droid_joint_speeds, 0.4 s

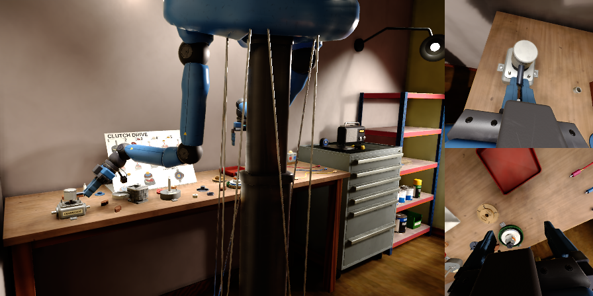R joints -8 37 73 0 -110 8, 635 -142 215, 0 0 -100, 0 -100 0, 94. L joints 52 -3 95 -40 -70 65, 231 631 82, -25 66 -71, 94 35 0, 10. Torso joints 825. Base. Camera -1098 384 464, 96 -23 -15, -23 -97 1

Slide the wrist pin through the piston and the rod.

[0.00, 0.00, 0.00, 0.00, 0.00, 0.00, 0.00, 0.06, 0.04, -0.04, 0.02, 0.04, -0.05, 1.00, 0.000, 0.000, 0.000, 0.000]
